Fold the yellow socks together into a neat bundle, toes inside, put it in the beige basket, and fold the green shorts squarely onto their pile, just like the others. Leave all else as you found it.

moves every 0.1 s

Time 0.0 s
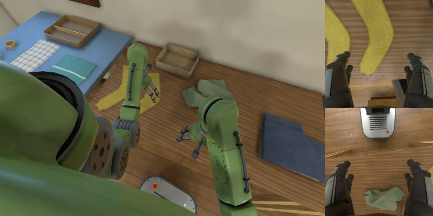C560 R533650295500600500412500548126t518426647i518574647m482574647r482426647e548615224 L475672373500600500588500452126t518574647i518426647m482426647r482574647e466636301 E529560

R500500499 L500499499
B502502504
B508506513
B517512526
R499500502 B526518539
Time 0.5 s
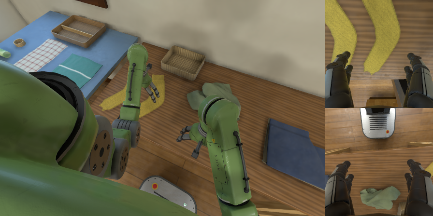C560 R533650296500600501412500548126t518426647i518574647m482574647r482426647e547615225 L475671374500600501588501452126t518574647i518426647m482426647r482574647e467636303 E529560

B533524551
B538529561
B542533568
B545535573
B547537577
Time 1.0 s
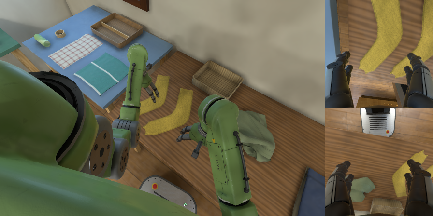C560 R533650295500600500412500548126t518426647i518574647m482574647r482426647e547615225 L475672373500600500588500452126t518574647i518426647m482426647r482574647e466636301 E529560

B548537577
B547536575
B544534571
B540531565
B534526555
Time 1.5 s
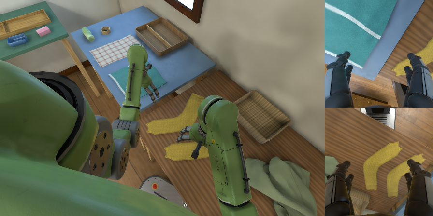C560 R533650294500600499412500548126t518426647i518574647m482574647r482426647e547615223 L475672372500600499588500452126t518574647i518426647m482426647r482574647e466636299 E529560

B528521545
B520515533
B512508520
hold
hold
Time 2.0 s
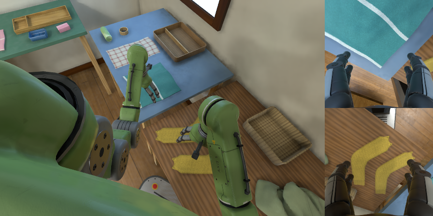C560 R534650294500600500412500548126t518426647i518574647m482574647r482426647e548615223 L475672372500600500588500452126t518574647i518426647m482426647r482574647e467636299 E529560

hold
hold
hold
hold
E488502
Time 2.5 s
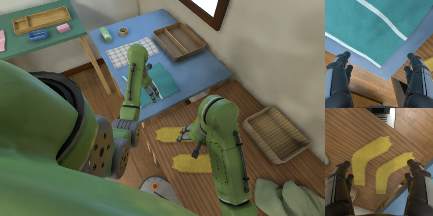C560 R533650295500600500412500548126t518426647i518574647m482574647r482426647e548615224 L475672373500600500588500452126t518574647i518426647m482426647r482574647e466636301 E529560

E462507
E428513
E401517
E388519
E395518
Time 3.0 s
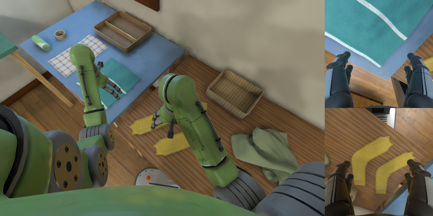C564 R504649305500600500400500507126t518426647i518574647m482574647r482426647e546614246 L419671351500600500600500492126t518574647i518426647m482426647r482574647e441635283 E504564

E421514
hold
hold
hold
hold
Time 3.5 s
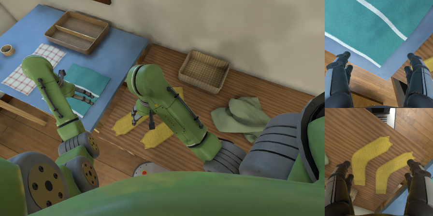C566 R489648305500600500401500486126t518426647i518574647m482574647r482426647e543613256 L396670332500600500599500514126t518574647i518426647m482426647r482574647e432634270 E492566

hold
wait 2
R501500501500499500500t500505500i500495500m500495500r500505500 L503499498500502500500t500495500i500505500m500505500r500495500
R501499504500497500500t500510500i500490500m500490500r500510500 L506499497500504500500t500489500i500511500m500511500r500489500
R501499506500496500500t500512500i500489500m500489500r500511500 L508498496500507500500t500488500i500512500m500512500r500488500
R501500508500495500500t500510500i500489500m500489500r500511500 L509498496500509500500t500490500i500511500m500511500r500489500
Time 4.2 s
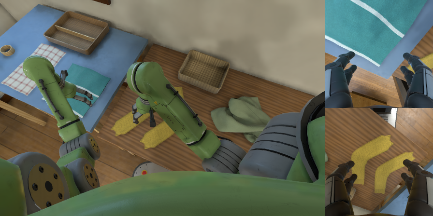C566 R489648307500600500402500482113t518436647i518564647m482564647r482436647e542613258 L398670331500600500600500508112t518564647i518436647m482436647r482564647e433635269 E492566

R500500510500494500500t500507500i500489500m500489500r500511500 L512499495500511500500t500493500i500511500m500511500r500489500
R500500513501492500500t500505500i500489500m500489500r500511500 L513498494500513500500t500495500i500511500m500511500r500489500
R500500515501491501500t500505500i500489500m500489500r500511500 L515499493500515500500t500495500i500511500m500511500r500489500
R500501516500490501500t500506500i500489500m500489500r500511500 L517499493500516500500t500494500i500511500m500511500r500489500
R500502517500489500500t500507500i500489500m500489500r500511500 L518498493500518500500t500493500i500511500m500511500r500489500
